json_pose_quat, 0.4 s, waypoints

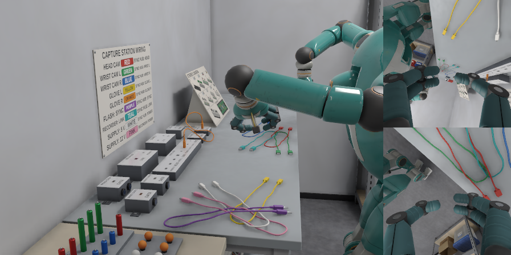R 267 -322 920, -2 2 -100, 68 -73 -3, 22, tips 0 -20 129, 12 19 131, -12 19 131. L 416 307 1000, -13 -74 -66, 97 6 -25, 25, tips 0 22 129, 12 -21 130, -12 -21 130. Base. Camera 341 1417 1275, 23 -94 -24, -97 -23 -3
{"right": {"position": [0.267, -0.322, 0.920], "rotation": [0.013, -0.930, -0.366, 0.005], "gripper": 0.022, "thumb": [0.000, -0.020, 0.129], "index": [0.012, 0.019, 0.131], "middle": [-0.012, 0.019, 0.131]}, "left": {"position": [0.416, 0.307, 1.000], "rotation": [0.206, 0.586, 0.698, -0.355], "gripper": 0.025, "thumb": [0.000, 0.022, 0.129], "index": [0.012, -0.021, 0.130], "middle": [-0.012, -0.021, 0.130]}, "base": [0.000, 0.000, 0.000]}

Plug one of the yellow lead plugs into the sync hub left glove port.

{"right": {"position": [0.267, -0.322, 0.919], "thumb": [0.000, -0.021, 0.129]}, "left": {"rotation": [0.205, 0.587, 0.700, -0.352], "index": [0.012, -0.021, 0.131], "middle": [-0.012, -0.022, 0.131]}, "base": [-0.004, 0.024, 0.000]}
